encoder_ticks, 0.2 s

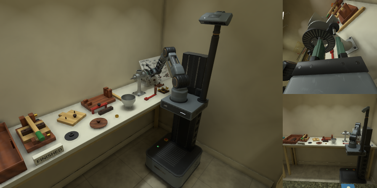R joints 119 46 97 67 106 -107, 16 -426 170, 100 -1 0, -1 -77 -63, 34. Torso joints 512. Base. Camera 1231 642 745, -66 -61 -44, -69 73 2
3398,2576,3146,2811,3258,833,34,512,0,0,2048

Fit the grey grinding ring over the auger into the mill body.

3402,2559,3166,2807,3260,828,54,512,0,0,2048
